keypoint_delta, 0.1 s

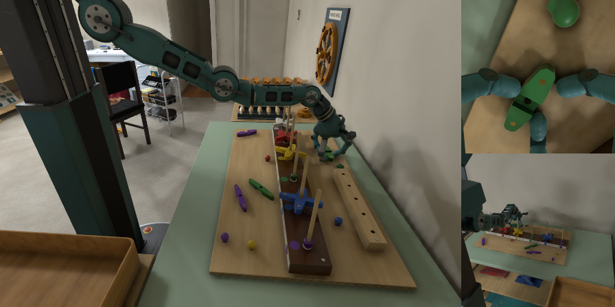R 334 463 756, 12 99 1, -99 12 9, 41, tips 0 -28 136, 25 14 136, -25 14 136. Base. Camera 476, -1 51 86, 100 1 0

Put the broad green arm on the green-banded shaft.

R500500500491500501509498499t500505500i496498500m504498500 B500500500
